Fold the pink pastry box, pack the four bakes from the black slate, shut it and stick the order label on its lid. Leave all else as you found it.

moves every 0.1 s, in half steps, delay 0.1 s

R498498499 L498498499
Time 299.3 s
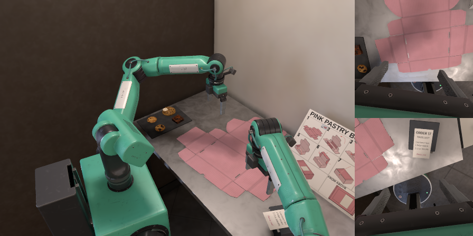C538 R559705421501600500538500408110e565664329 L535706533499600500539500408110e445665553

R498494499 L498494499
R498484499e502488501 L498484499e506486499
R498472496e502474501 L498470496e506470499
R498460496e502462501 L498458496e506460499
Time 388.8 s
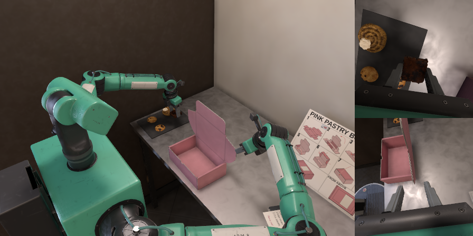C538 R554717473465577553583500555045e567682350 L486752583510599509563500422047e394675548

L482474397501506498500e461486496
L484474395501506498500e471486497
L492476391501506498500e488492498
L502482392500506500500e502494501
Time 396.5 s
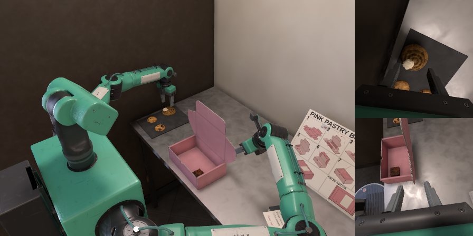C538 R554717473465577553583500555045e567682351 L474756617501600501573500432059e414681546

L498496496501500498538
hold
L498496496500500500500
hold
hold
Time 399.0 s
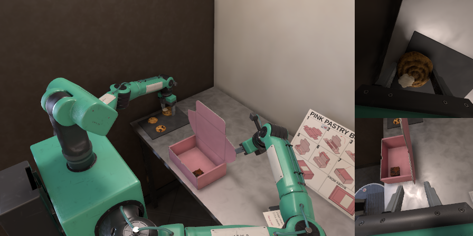C538 R554717473465577553583500555045e567682351 L474772618502600501573499432071e422691543

L498432496
L497450495
hold
hold
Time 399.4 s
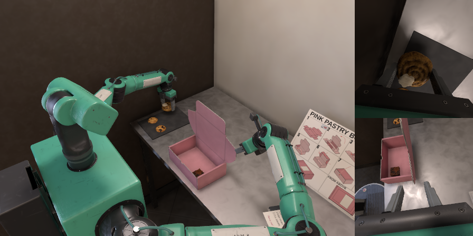C538 R554716473465577554583500555045e567682350 L474763617501600501573500432070e417684545

L500498497
L498482496500500500527
L498454496
L498446496
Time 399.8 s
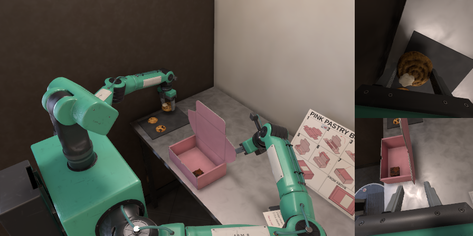C538 R554717474465577553583500555045e567682351 L474761618501600501573500432089e416682546

L501468496
L498490496
L500498497
hold
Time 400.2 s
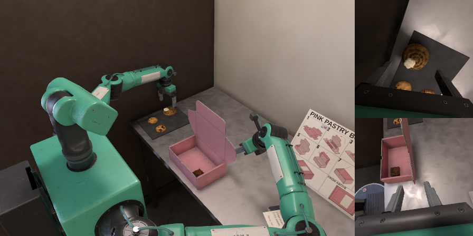C538 R554717473465577554583500555045e567682351 L474755617501600501573500432097e415681546

hold
hold
L501508496
L504524495
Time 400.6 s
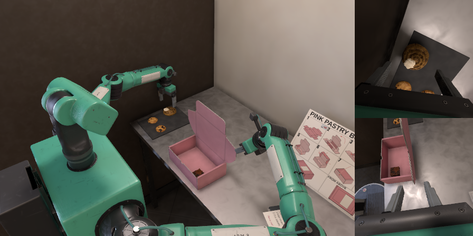C538 R554717473465577553583500555045e567682351 L475756618501600501573500432097e416681546

L505540494
L504550495
L501548496
L499544494
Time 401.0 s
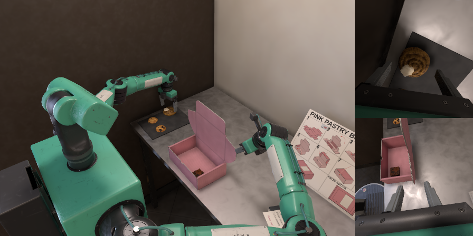C538 R554717473465577553583500555045e567682351 L476767617501600501573500432097e421687544

L498536496
L498528496
L498512496
hold
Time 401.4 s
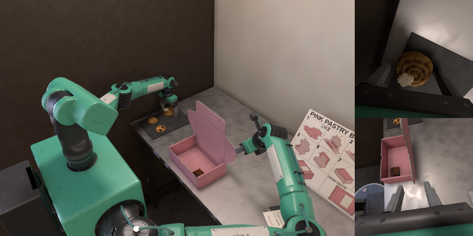C538 R554717473465577554583500555045e567682351 L476772617502600501573499432097e424692542

hold
hold
L498504496502500501473
hold
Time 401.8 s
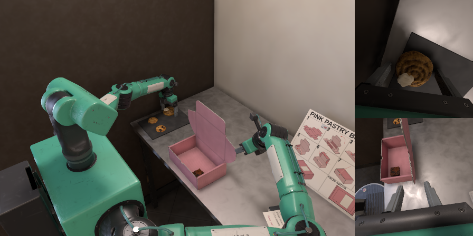C538 R554717473465577554583500555045e567682351 L476772617502600500573498432085e425692542

L495504496
hold
L498496493
R500498497 L498480493
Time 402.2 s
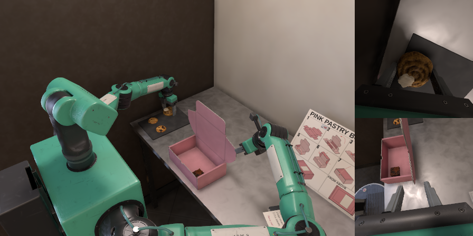C538 R554717473465577553583500555045e567682351 L475772618502600501573499432071e424691542

L501454493502500501500
L498428496e483456511
L498428496
L498446496
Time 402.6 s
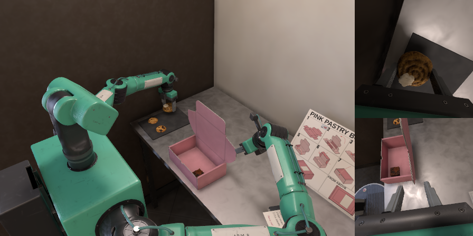C538 R554716473465577554583500555045e567682350 L476760617502600501573500432070e418683545

L498470496
hold
hold
hold
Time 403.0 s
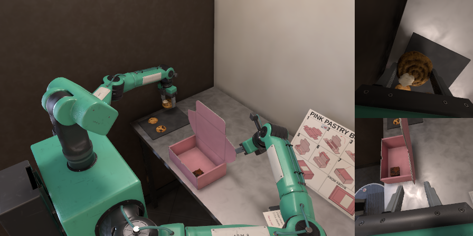C538 R554717473465577553583500555045e567682351 L476757617501600501573500432070e417681546

hold
L500492479
L501490459501502498500
L500484432504506498500
L502478408503508497500
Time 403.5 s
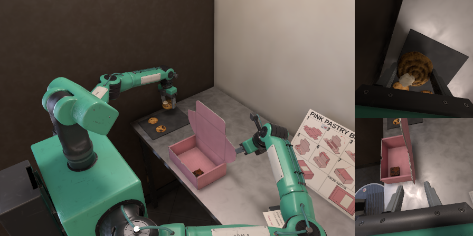C538 R554717473465577553583500555045e567682351 L476756612502600502572500431070e406679547

L504476396503508497500
L505476395504506495500e442478501
L506476396502506494500
L505478395501508496500
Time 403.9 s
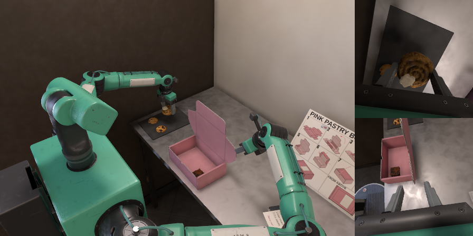C538 R554717473465577553583500555045e567682351 L477752590505600505568500427070e390674547

L505478395501508498500
L506478396503508497500
L506478396501508496500
L509478396501508496500e494490501
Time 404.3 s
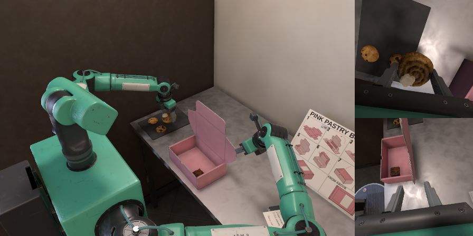C538 R554717473465577553583500555045e567682351 L478748567508600506564500423070e383673546

L522480399503508497500
L535484402503508497500
L547490406503506497500
L558494413503506497500
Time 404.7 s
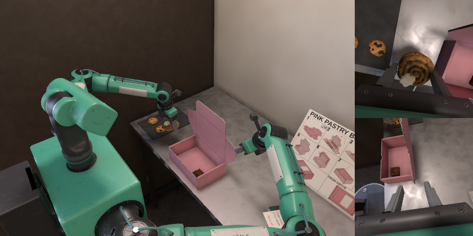C538 R554717473465577553583500555045e567682351 L484744545511599508559500419070e388672547

L568496419501508496500e579496506
L570498423501506496500
L571500424503506497500
L567510429501506498500
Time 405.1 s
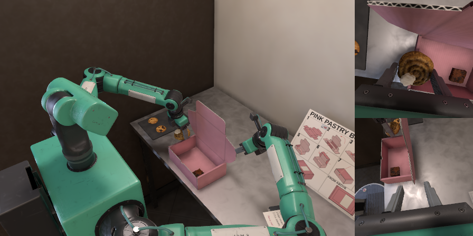C538 R554717473465577553583500555045e567682351 L499744528513599509555500417070e405672548

L553536453500504500500
L535564477499502502500
L521578494497502503500e545532490
L512578502497502503500e530532492
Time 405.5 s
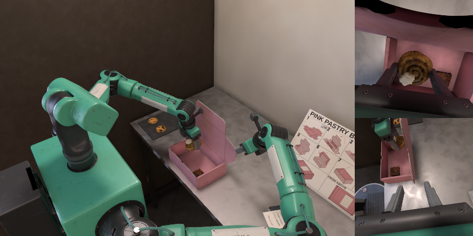C538 R555717473465577554583500555045e567682351 L509755519512599508553500415070e418678546

L506570505497500503500e522532492
L503560503e519530493
L500546500e516526493
L498532499e509520495
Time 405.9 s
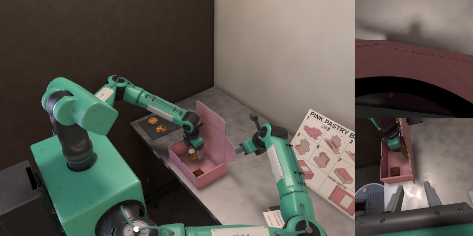C538 R554717473465577553583500555045e567682351 L511770520510599507553500415070e422684544

L498516499e508510496
L498504499
hold
hold
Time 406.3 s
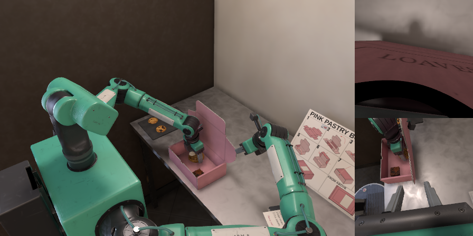C538 R555717473465577554583500555045e567682351 L511773520511599507553500415070e422685544

hold
hold
L499498502
hold
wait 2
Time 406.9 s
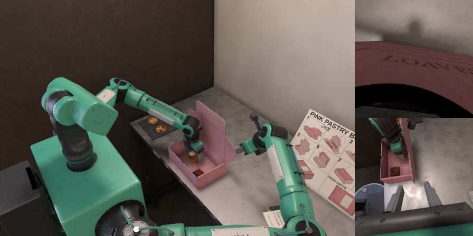C538 R555717473465577554583500555045e567682351 L511773521511599507553500415070e422685544

L498498499500500500512
hold
hold
hold
L498484496
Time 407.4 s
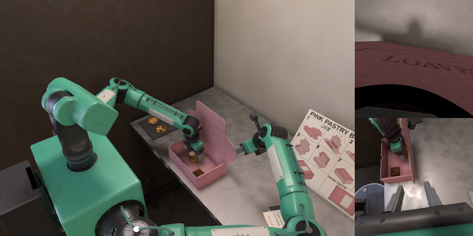C538 R554717473465577554583500555045e567682351 L511773521511599507553500415082e422685544

L495454496501500498500
L492426494503500497500
L488408493503500497500e479456509
L481404497503500497500
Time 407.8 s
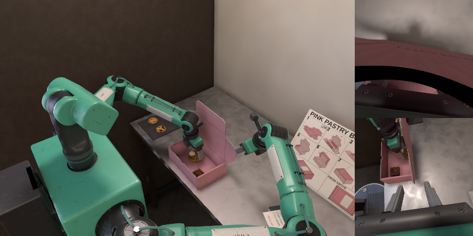C538 R555717473465577553583500555045e567682351 L510765520512599507553500415082e419681545

L470408511503498497500
L456432531501496498500
L439466554499496502500
L429488569497494503500
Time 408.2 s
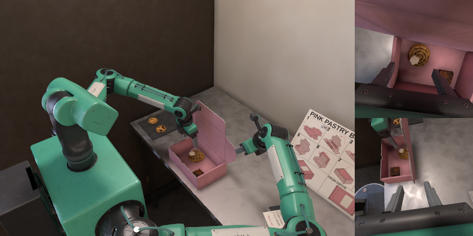C538 R555717473465577554583500555045e567682351 L502745524514599509554500416082e404672548

L427496572497494503500e421492501
L427500572497494503500
L431500573497492503500
L434506575496490505500
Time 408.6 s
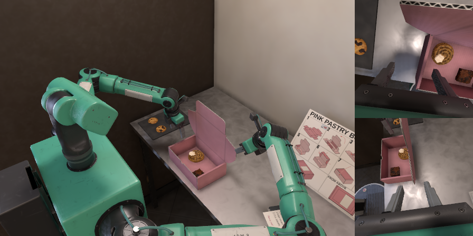C538 R554717473465577554583500555045e567682351 L488745539512599508558499418082e391671547

L439512576498490506500
L443520580496488507500
L449526580495486506500e484502497
L452530580495486506500e491504498
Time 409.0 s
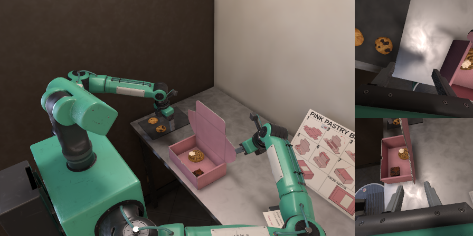C538 R554717473465577554583500555045e567682351 L473749559507600505565499424082e378673546

L455528579496486507500e500506500
L459526568496488507500e503508500
L471516547497492503500e509506502
L484508526500496503500e509500502
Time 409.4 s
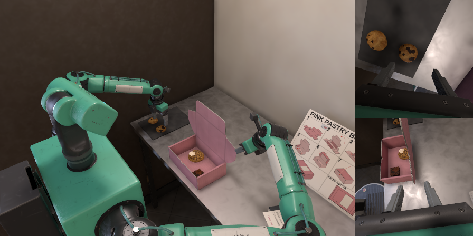C538 R554717473465577553583500555045e567682351 L464755575502600501572499431082e377674545

L494500508502498501500
hold
hold
hold
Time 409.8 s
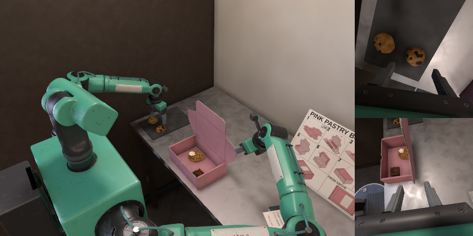C538 R554717473465577553583500555045e567682351 L463756578501600501573500432082e378674545

hold
L500498497
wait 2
L503508497500500500492
L505522497
L505538497
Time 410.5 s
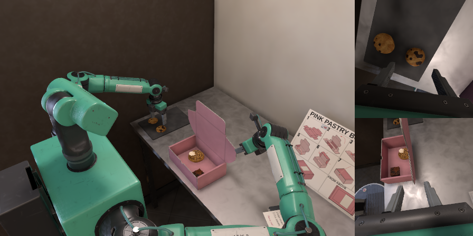C538 R554717473465577553583500555045e567682351 L463758578501600501573500431074e379674546

L503548497
L503548497
L500542497
L500534497
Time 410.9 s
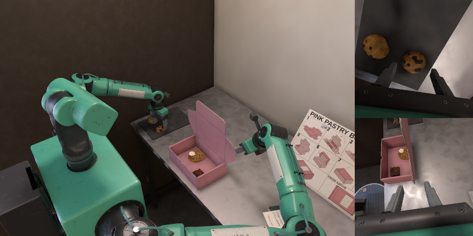C538 R554717473465577553583500555045e567682351 L464768578501600501573500432074e382678546

L500526497
L500514497
hold
hold
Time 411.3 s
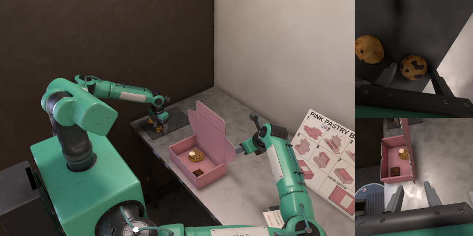C538 R554716473465577554583500555045e567682351 L464773578502600501573500432074e383679546

hold
L498504499502500501497
hold
L498504499502500501497
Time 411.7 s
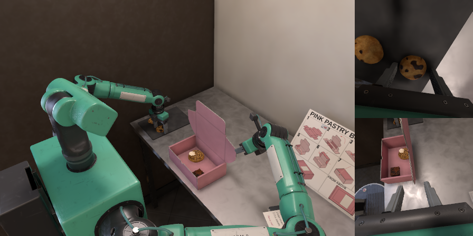C538 R554717473465577554583500555045e567682351 L464773577502600501573499431071e383679546

hold
L496504499502498501497
hold
L496504499502500501497
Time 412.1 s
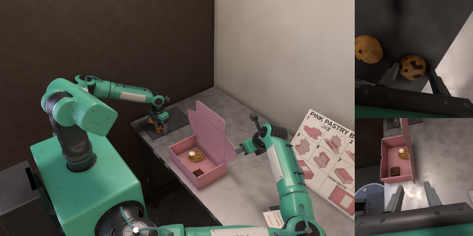C538 R554717473465577554583500555045e567682351 L464773577502600501573499432065e383679546

hold
L497504500502500501497
hold
L497504500502500501497
